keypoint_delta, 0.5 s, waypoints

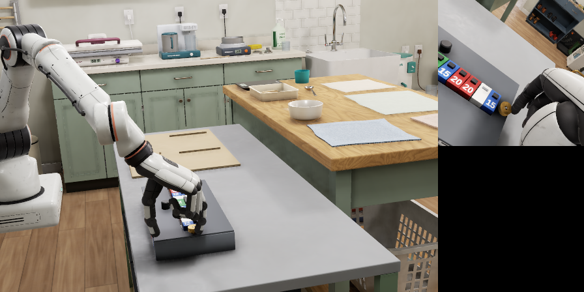R -124 525 1176, -5 100 -1, 98 6 21, 50, tips 22 19 176, 20 119 178, 9 62 105, -14 57 94, -30 55 85. Base. Camera 605, -1 27 96, 100 5 0

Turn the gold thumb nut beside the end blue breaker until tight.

R475500497504499501495499499i502493500m500500500r500500500l500500500 B500500500
